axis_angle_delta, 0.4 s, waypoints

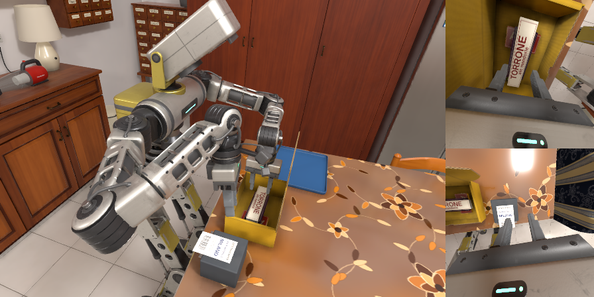R 349 -287 296, 19 -14 -97, 16 -97 17, 34. L 375 -1 129, 0 0 -100, -100 1 0, 48. Base. Camera 464 -735 751, -25 80 -54, 94 33 4

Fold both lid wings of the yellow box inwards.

right position: 0.0 0.0 0.0
left position: 0.1 -0.1 0.0; rotation: 0.84 0.39 -0.37 0.1
base: -0.5 0.0 0.0
